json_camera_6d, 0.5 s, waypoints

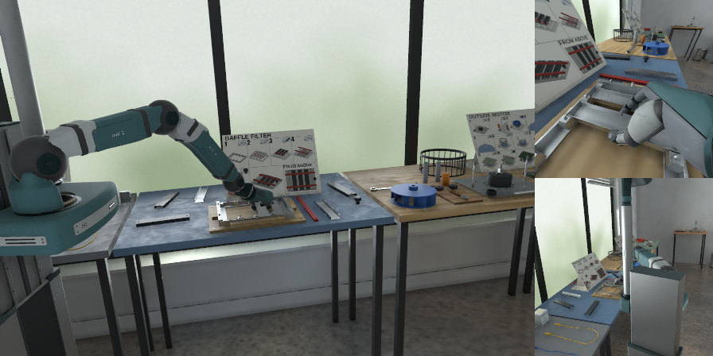R -21 114 1578, -8 58 81, 99 -6 13, 23, tips 15 20 124, 15 69 125, 7 45 62. Base. Camera 573, -6 -96 -27
{"arm": {"position": [-0.021, 0.114, 1.578], "rotation": [-0.122, -0.810, 0.573, 0.990, -0.055, 0.132], "gripper": 0.023, "thumb": [0.015, 0.020, 0.124], "index": [0.015, 0.069, 0.125], "middle": [0.007, 0.045, 0.062]}, "base": [0.000, 0.000, 0.000]}

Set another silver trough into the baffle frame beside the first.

{"arm": {"position": [-0.025, 0.106, 1.575], "rotation": [-0.120, -0.809, 0.575, 0.990, -0.053, 0.132], "gripper": 0.031, "thumb": [0.015, 0.014, 0.124], "index": [0.015, 0.075, 0.125], "middle": [0.007, 0.045, 0.062]}, "base": [0.000, 0.000, 0.000]}
